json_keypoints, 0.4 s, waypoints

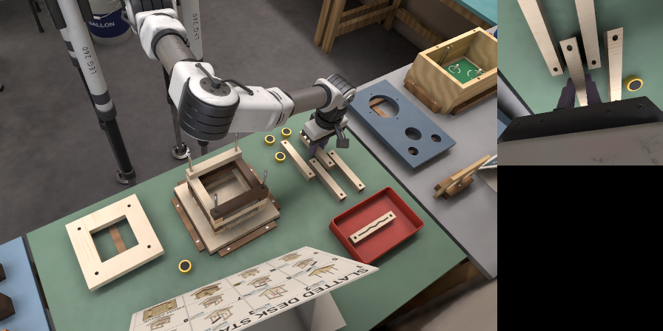R 589 290 27, -1 0 -100, -2 -100 0, 19. Base. Camera 980 -242 841, -45 34 -83, 53 84 6
{"arm": {"points": [590.3, 290.4, 147.2, 589.7, 309.9, 27.1, 589.0, 270.6, 27.2]}, "base": [0.0, 0.0, 0.000]}

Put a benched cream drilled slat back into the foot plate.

{"arm": {"points": [591.9, 259.6, 225.0, 591.2, 269.8, 105.0, 591.0, 249.5, 105.0]}, "base": [0.1, 0.0, 0.000]}
